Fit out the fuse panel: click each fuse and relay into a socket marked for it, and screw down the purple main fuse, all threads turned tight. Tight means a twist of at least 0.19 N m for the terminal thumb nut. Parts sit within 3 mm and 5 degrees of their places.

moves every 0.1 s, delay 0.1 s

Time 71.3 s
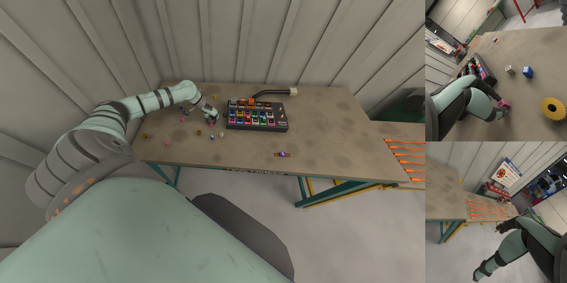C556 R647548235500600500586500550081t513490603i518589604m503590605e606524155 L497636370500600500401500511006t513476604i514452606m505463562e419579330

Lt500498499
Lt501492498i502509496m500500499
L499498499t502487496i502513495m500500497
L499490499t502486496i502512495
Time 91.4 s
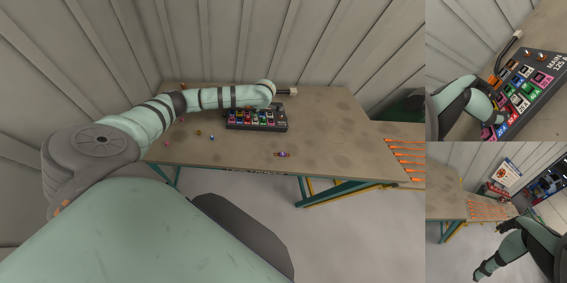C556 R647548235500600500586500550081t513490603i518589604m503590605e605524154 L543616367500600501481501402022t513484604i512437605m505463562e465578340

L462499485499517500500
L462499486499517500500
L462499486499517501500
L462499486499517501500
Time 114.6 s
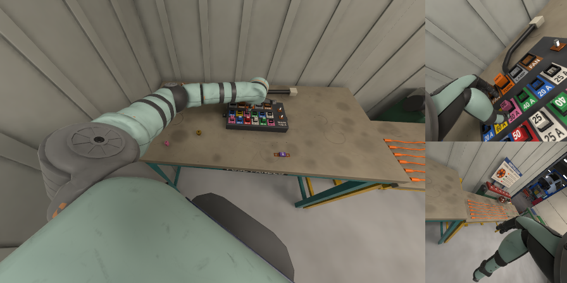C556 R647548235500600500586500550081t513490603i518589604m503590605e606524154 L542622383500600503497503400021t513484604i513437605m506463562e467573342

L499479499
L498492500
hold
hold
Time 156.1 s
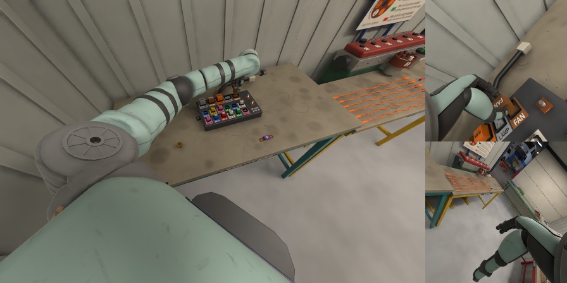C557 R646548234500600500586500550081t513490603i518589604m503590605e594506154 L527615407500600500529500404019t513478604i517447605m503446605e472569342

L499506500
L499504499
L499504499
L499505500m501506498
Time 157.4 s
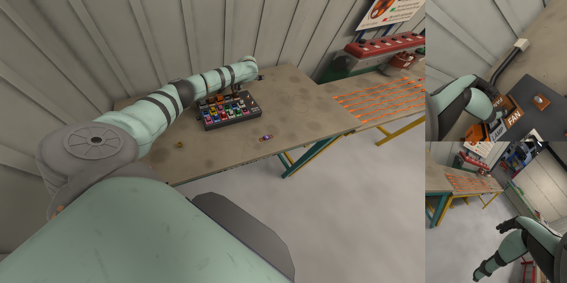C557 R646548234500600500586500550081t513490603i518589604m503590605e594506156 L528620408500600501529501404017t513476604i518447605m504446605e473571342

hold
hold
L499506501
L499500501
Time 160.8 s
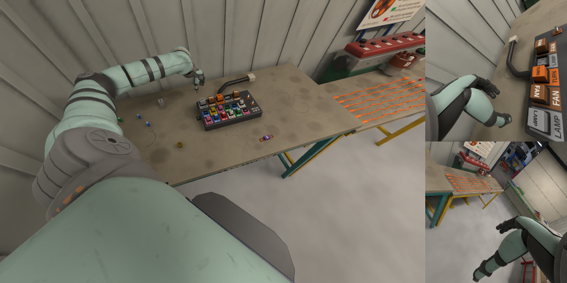C557 R646548234500600500586500550081t513490603i518589604m503590605e595506154 L478611406500600500461500408044t512490604i518433605m504433605e415559334

L455503499500519500500
L456506499500518500500
L456510498500518500500
L456512498500519500500
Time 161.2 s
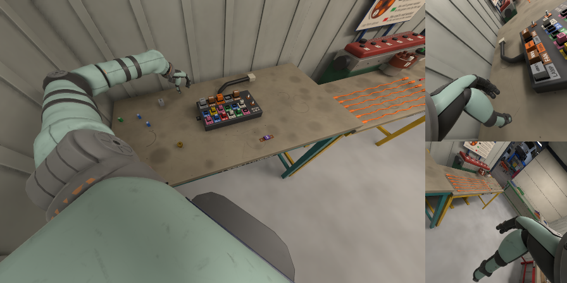C557 R646548234500600500586500550081t513490603i518589604m503590605e595506155 L458613405500600500437500423044t512490604i518433605m504433605e406555327

L457513498500519501500
L457513498500519501500
L459511498500518500500
L463511498500516500500
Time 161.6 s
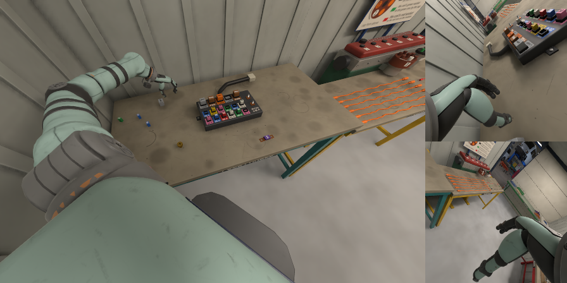C557 R646548234500600500586500550081t513490603i518589604m503590605e595506155 L438619405500600500417500444044t512490604i518433605m504433605e404562324

L470509498500513501500
L479505499500510501500
L489502499
hold
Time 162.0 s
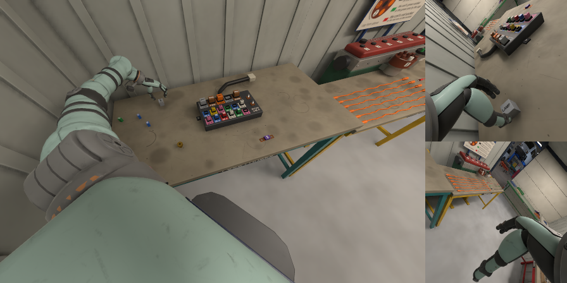C557 R646548234500600500586500550081t513490603i518589604m503590605e595506155 L425624405501600500408501462044t512490604i518433605m504433605e411567328

hold
hold
hold
hold
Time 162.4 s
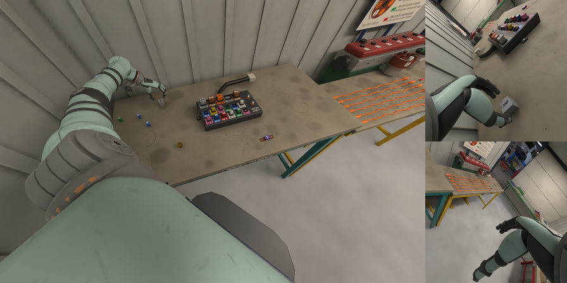C557 R646548234500600500586500550081t513490603i518589604m503590605e595506155 L424624405500600499407500462044t512490604i518433605m504433605e411567329

L501498499
L502497499
hold
hold
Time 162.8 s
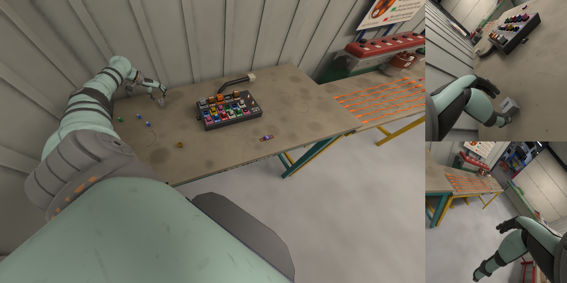C557 R646548234500600500586500550081t513490603i518589604m503590605e595506155 L425624405500600499407500462044t512490604i518433605m504433605e411567328

hold
L500506499t500494500i500505500m500505500
L501514499501499500500
L501513499i500505500m500505500
L500509498t500496500i500505500m500505500
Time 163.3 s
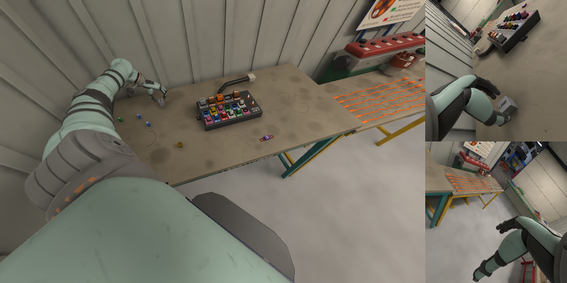C557 R646548234500600500586500550081t513490603i518589604m503590605e595506155 L425628405500600500408500462037t513486604i518436605m504436605e412569329

L500504498500499500500t500496500i500505500m499505500
Lt500496500i500505500m499505500
Lt500496500i500505500m500505500
Lt500496500i500505500m500505500
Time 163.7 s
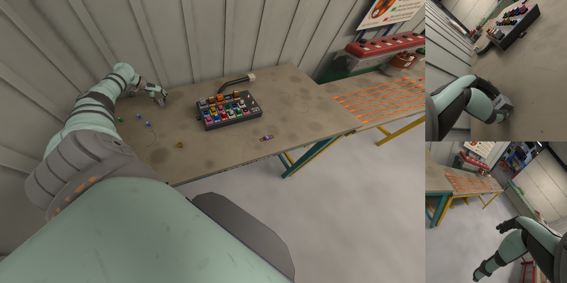C557 R646548234500600500586500550081t513490603i518589604m503590605e595506155 L425631404500600500408500461027t513481604i518442605m503442605e412570328

Lt500496500i500505500m500505500
Lt500501500m500503500
Lt501492498i499505498m500502499
Lt501483495i499509497m500504498
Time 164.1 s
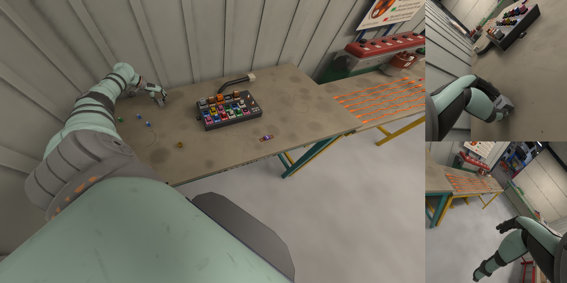C557 R646548234500600500586500550081t513490603i518589604m503590605e595506155 L425631404500600500408500461021t513480605i518446606m503446606e412570328

Lt502476492i499512495m500505497
L500497499t502478493
L500490499t502478493i500514495m501507497
L500481499t502479493
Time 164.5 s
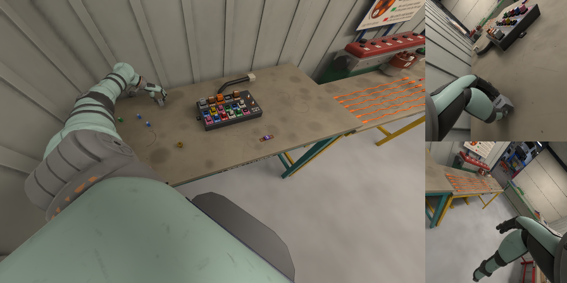C557 R646548234500600500586500550081t513490603i518589604m503590605e595506155 L425631404500600500408500461019t513478604i517446605m503446605e412570328

L502471499500497500500
L507465499500493500500
L518469499500488500500
L530477498500484500500e483476490
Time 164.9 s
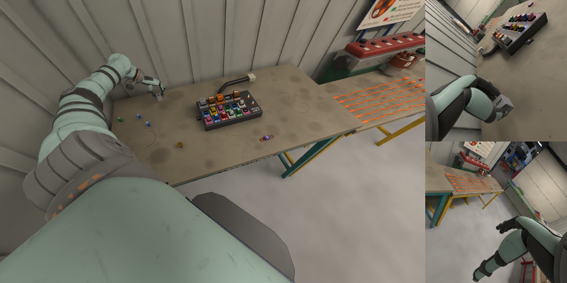C557 R646548234500600500586500550081t513490603i518589604m503590605e595506154 L426620405500600500410500456019t513478604i519447605m504446605e406564325

L536485498500483500500e489476493
L539490498500483500500
L540491499500482499500
L540492498500482499500
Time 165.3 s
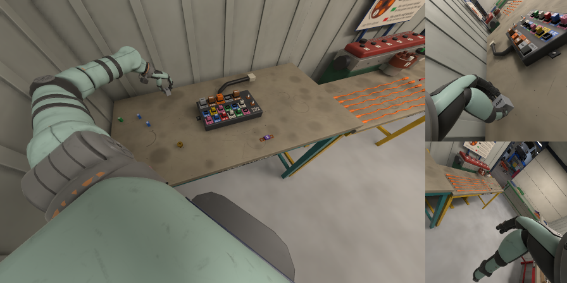C557 R646548234500600500586500550081t513490603i518589604m503590605e595506155 L441613404499600500424499435019t513478604i519447605m504446605e402554323

L539492498501483499500
L539493498501483499500
L540495498500482499500
L540496498500482500500
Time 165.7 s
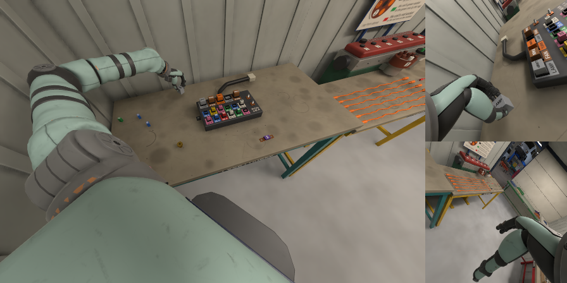C557 R646548234500600500586500550081t513490603i518589604m503590605e595506155 L459610404499600500445500417019t513478604i519447605m504446605e405550327

L539497498500482500500
L539497499500482499500
L540498499500483499500
L539498498501483500500
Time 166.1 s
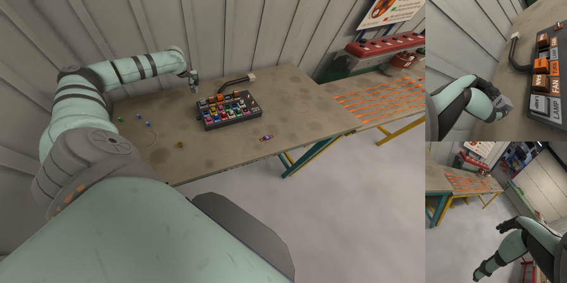C557 R646548234500600500586500550081t513490603i518589604m503590605e595506155 L477610404500600499469499405019t513478604i519447605m504446605e414555333

L539498498500482500500
L540498498500482500500
L540498498501482500500
L539498498501483500500t503479493
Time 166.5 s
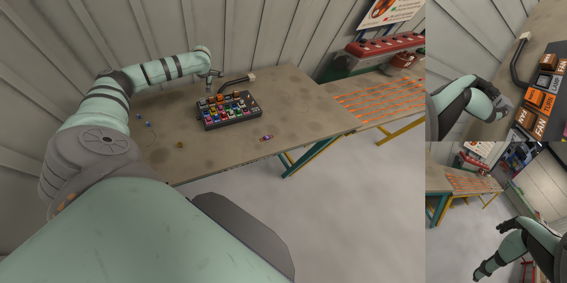C557 R646548234500600500586500550081t513490603i518589604m503590605e595506154 L495610403500600499496499400019t513478604i519447605m504446605e430562340

L538500498500484500500
L535502498500484500500
L526505498501487500500
L518507499501491500500
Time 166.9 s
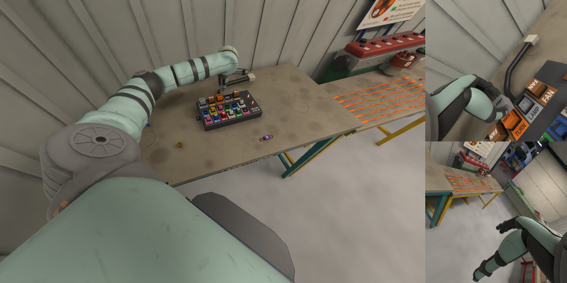C557 R646548234500600500586500550081t513490603i518589604m503590605e594506154 L512610403499600499522499402019t513478604i519447605m504446605e451566344

L508504499500495499500
L501500499
hold
hold
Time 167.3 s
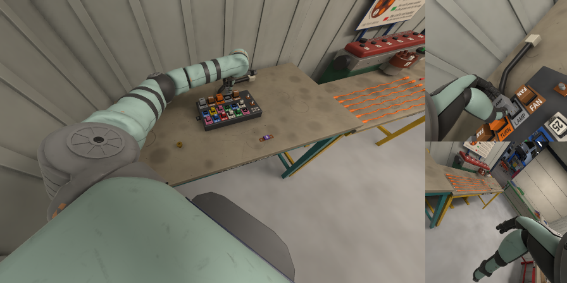C557 R646548234500600500586500550081t513490603i518589604m503590605e594505154 L517613403500600500530500405019t513478604i519447605m504446605e458567344

L499499499
hold
L499499499
L498500500
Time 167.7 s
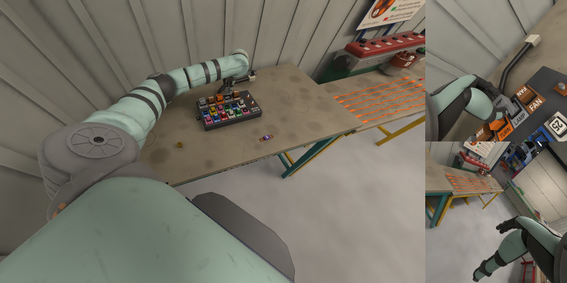C557 R646548234500600500586500550081t513490603i518589604m503590605e594506154 L517613403500600500530500405019t513478604i519447605m504446605e458567344

hold
hold
hold
L498503500500499500500
L498509500501498500500
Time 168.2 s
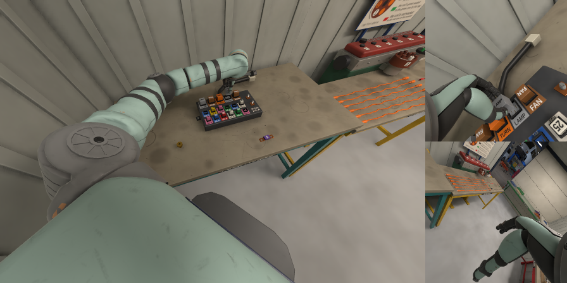C557 R646548234500600500586500550081t513490603i518589604m503590605e594505154 L517613403500600500530500405019t513478604i519447605m504446605e458568344

L499510500
L499508499
L499505499t504478493
L499504500
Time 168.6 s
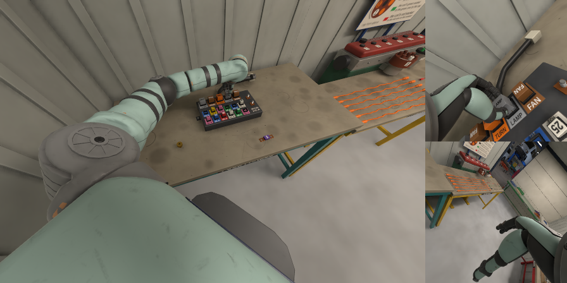C557 R646548234500600500586500550081t513490603i518589604m503590605e594506154 L516618403500600500532500405019t513478604i519447605m504446605e458570343

L499504500
L499505499
L499505499
hold
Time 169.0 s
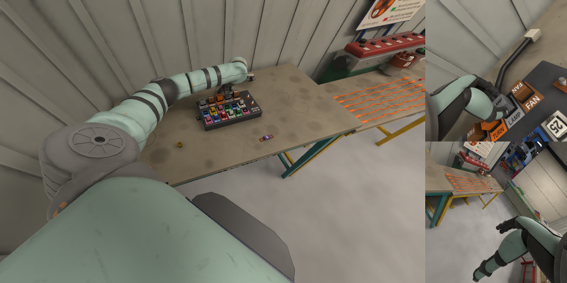C557 R646548234500600500586500550081t513490603i518589604m503590605e594506155 L517619404500600501532501405018t514477604i519447605m504446605e459570343

hold
Lt504467485i498522491m500511496
Lt506457474i498529484m500515493
L498507499t506456473i499530484m500516493
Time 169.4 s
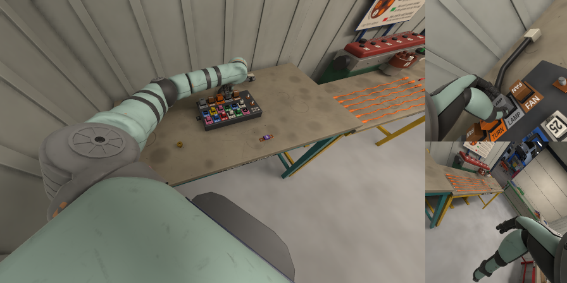C557 R646548234500600500586500550081t513490603i518589604m503590605e594506155 L517619404500600501532501405018t514477604i517447605m504446604e459571343

L497511499i501531484
L497515499i500531483
L498516500t506457473m501517493
L498516500
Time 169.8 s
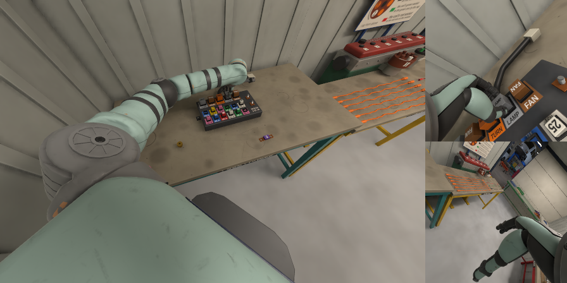C557 R646548234500600500586500550081t513490603i518589604m503590605e594506156 L517620404500600502532501405017t514476604i517446605m503446604e459571344

L498514500
L498506500
L498500500
L498500500
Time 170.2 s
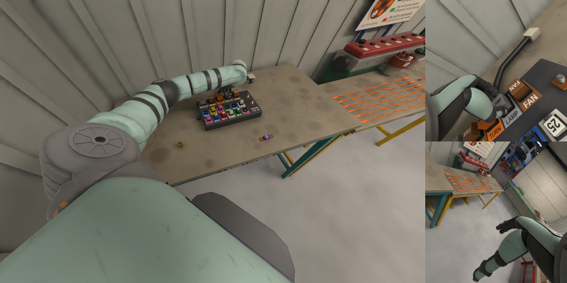C557 R646548234500600500586500550081t513490603i518589604m503590605e595506156 L517621404500600501532501405017t513476604i517446605m503446605e459572344

L498500500
hold
hold
Lt504465482i499524489m501513494
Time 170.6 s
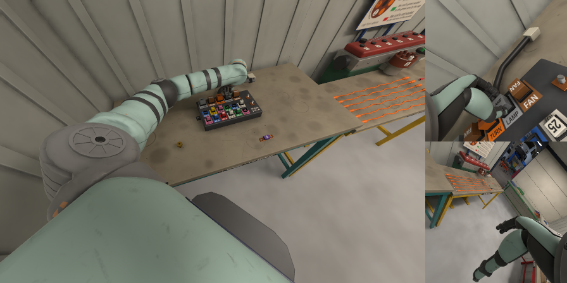C557 R646548234500600500586500550081t513490603i518589604m503590605e594506155 L517621404500600501532501405017t513476604i517447605m503446605e459571343

Lt501487496i500509497m500505498
Lt500501500i499500500m500499500
Li499499500
L498499499t500501500i499498500m500498500
Lt500501500i500497500m500497500
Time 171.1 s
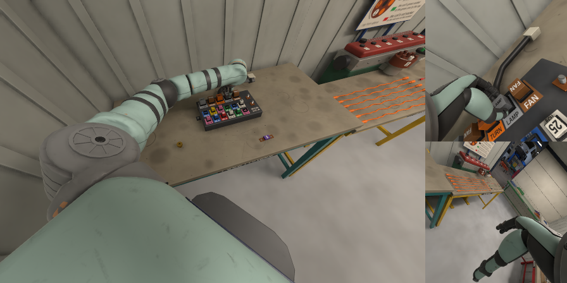C557 R646548234500600500586500550081t513490603i518589604m503590605e594506154 L516621403500600501532501405022t514479604i517445605m503445605e459571343

L499499499t500505500i500494500m500494500
Lt499510500i500489500m500490500
Lt499510500i500490500m500490500
Lt499506500
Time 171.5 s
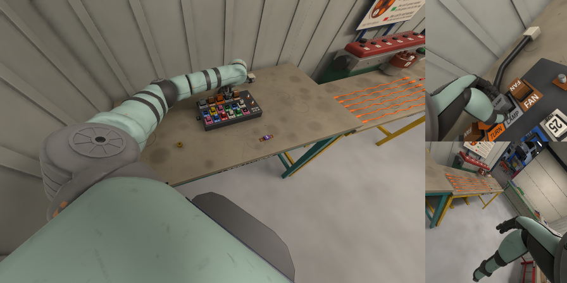C557 R646548234500600500586500550081t513490603i518589604m503590605e594506154 L516621403500600501532501405036t513486604i517437605m503437605e459571343

Lt500502500
hold
L499497499
L499488499m501500500
L499478500
